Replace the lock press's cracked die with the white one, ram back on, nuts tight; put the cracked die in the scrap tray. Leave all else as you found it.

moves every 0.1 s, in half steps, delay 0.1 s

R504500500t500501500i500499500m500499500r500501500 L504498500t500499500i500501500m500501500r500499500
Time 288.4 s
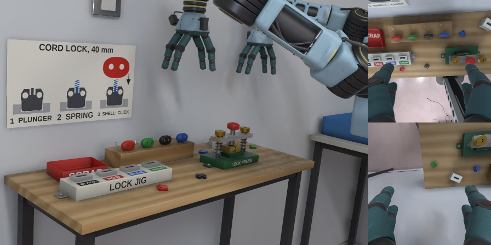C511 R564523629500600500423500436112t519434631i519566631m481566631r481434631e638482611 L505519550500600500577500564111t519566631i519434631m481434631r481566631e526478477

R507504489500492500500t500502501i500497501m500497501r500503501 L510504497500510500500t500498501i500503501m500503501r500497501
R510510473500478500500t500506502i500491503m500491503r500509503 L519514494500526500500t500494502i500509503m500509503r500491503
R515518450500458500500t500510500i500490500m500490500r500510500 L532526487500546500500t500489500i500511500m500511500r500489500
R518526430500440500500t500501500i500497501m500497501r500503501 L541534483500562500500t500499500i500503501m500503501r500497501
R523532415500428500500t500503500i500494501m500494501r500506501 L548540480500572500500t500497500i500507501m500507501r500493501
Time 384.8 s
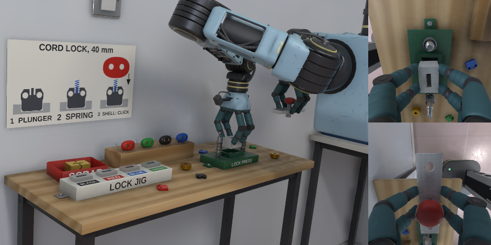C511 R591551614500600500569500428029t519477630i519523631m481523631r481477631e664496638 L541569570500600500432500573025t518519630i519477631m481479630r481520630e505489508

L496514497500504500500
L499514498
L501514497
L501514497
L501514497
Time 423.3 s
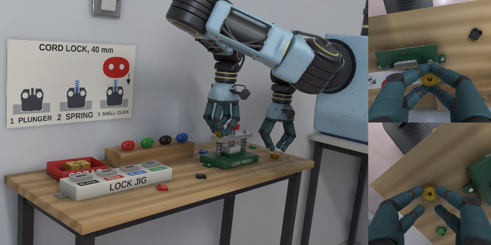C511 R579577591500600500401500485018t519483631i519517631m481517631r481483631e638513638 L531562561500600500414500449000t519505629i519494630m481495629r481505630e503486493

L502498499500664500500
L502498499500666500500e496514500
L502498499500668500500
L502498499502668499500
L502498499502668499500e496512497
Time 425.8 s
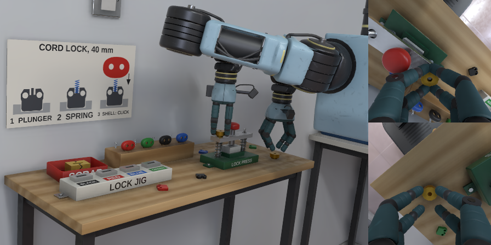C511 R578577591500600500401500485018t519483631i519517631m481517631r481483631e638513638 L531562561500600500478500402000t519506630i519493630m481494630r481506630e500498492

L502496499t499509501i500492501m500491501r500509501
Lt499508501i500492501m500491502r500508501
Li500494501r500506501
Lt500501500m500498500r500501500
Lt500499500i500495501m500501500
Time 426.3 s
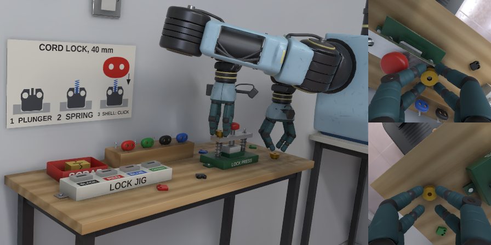C511 R578577591500600500401500485018t519483631i519517631m481517631r481483631e638513638 L531562561500600500474500404013t518516631i519487631m481485631r481515631e500498492

L502498499500492500500t500498500m500501500
L502494499500454500500r500499500e504490503
L503490501500408500500
L503488501498372501500
L503488501498354501500i500499500e503482501
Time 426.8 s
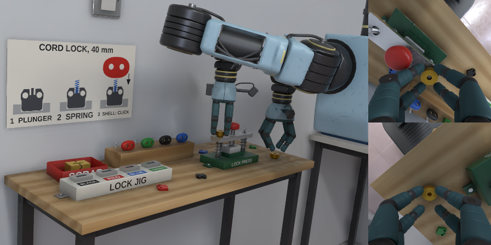C511 R578577591500600500401500485018t519483631i519517631m481517631r481483631e638513638 L531561561500600500500500400014t518514631i519483632m481486631r481514631e500497491

L504490498500348500500i500502500
L504494498501344502500i500503500
L503496496501344502500
L502498499500344500500e503488501
L502500499500342500500
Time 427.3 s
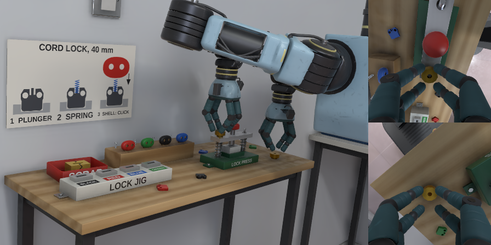C511 R579577591500600500401500485018t519483631i519517631m481517631r481483631e638513638 L531560561500600500585500447012t518514631i519485632m481486631r481514631e501494492

L502500499500342500500
L502500499500342500500
L502498499500344500500e504488503
L502498499500344500500
L501498497501344502500
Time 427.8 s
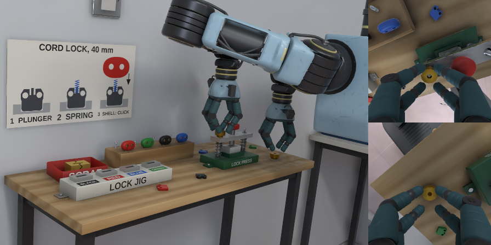C511 R578577591500600500401500485018t519483631i519517631m481517631r481483631e638513638 L531560561500600500588500547012t518514631i519486632m481486631r481514631e501492492

L501498497501342502500
L502500499500342500500e504486505
L502500499500342500500
L502500499500342500500
L502498499498344501500
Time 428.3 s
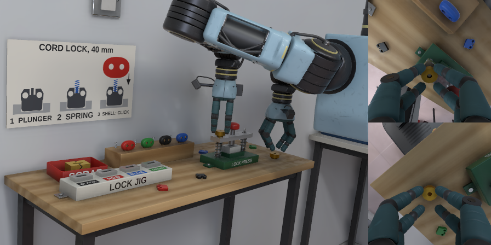C511 R579577591500600500401500485018t519483631i519517631m481517631r481483631e638513638 L531560561500600500493500600012t518514631i519486632m481486631r481514631e502489492

L502498499498344501500e505484506
L502500499500344500500
L502502499500342500500
L502504499500342500500e506484504
L502506499500342500500
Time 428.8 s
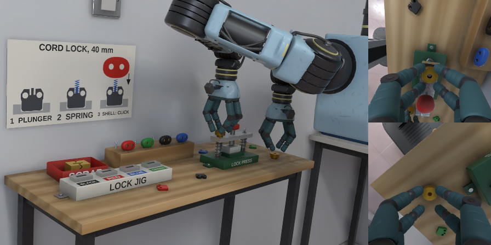C511 R579577591500600500401500485018t519483631i519517631m481517631r481483631e638513638 L531560561500600500415500553012t518514631i519486632m481486631r481514631e503487492

L502508499500344500500
L502508499500350500500t500495500i500506500m500506500r500495500
L502508499500390500500e505488506
L502506499500434500500t500495500i500506500m500506500r500495500
Lt500500499i500507500m500500499r500495500
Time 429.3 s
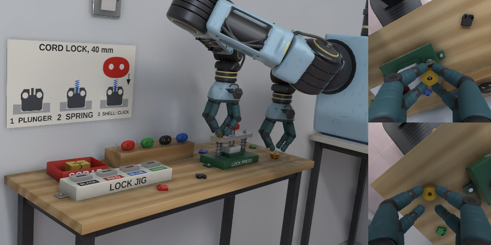C511 R578577591500600500401500485018t519483631i519517631m481517631r481483631e638513638 L531562561500600500408500460004t519511632i519490632m481490632r481510631e504484493

Lt500498499i500503499m500503499r500498499
Lt500494498i500509496m500509496r500493497
Lt500489496i500514492m500515493r500487493
Lt500488495i500517491m500517492r500484492
Lt500491496i500516492
